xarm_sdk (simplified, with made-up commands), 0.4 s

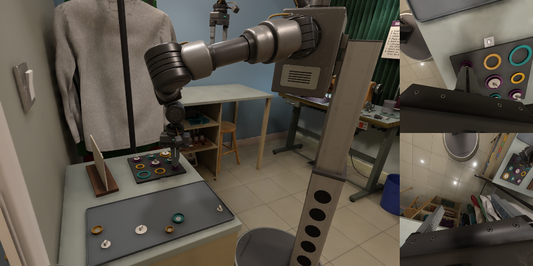R 456 -25 488, 0 0 -100, 0 100 0, 110. L 416 372 42, 0 0 -100, 86 51 0, 4. Base. Camera -74 1021 504, 47 -80 -38, -85 -52 3
right.set_servo_cartesian([456.2, -24.9, 488.3, -180.0, 0.0, 180.0])
right.set_gripper_position(850)
left.set_servo_cartesian([416.0, 372.0, 41.9, 179.9, -0.1, 120.8])
left.set_gripper_position(30)
base.move(0.0, 0.0, 0.0)

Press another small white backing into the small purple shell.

right.set_servo_cartesian([456.3, -24.5, 488.3, -180.0, 0.0, 180.0])
left.set_servo_cartesian([416.0, 372.5, 24.7, 179.8, 0.0, 120.8])
left.set_gripper_position(0)
base.move(0.1, 0.0, 0.0)
